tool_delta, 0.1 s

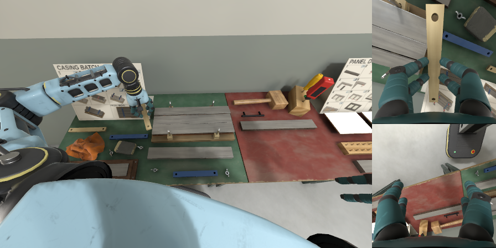R 439 327 7, 0 100 0, -96 0 27, 112, tips 19 -66 131, 19 66 131, -19 66 131, -19 -66 131. L -202 477 367, -1 100 0, -93 -1 -37, 18, tips 19 17 130, 19 -17 130, -19 -17 130, -19 17 130. Base. Head 16 58. Camera 618, 0 85 53, 100 0 0

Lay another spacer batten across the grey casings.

R500500500i500500500r500500500 L517447494498501523485t500488495i500520492m500520492r500481492 B500500500
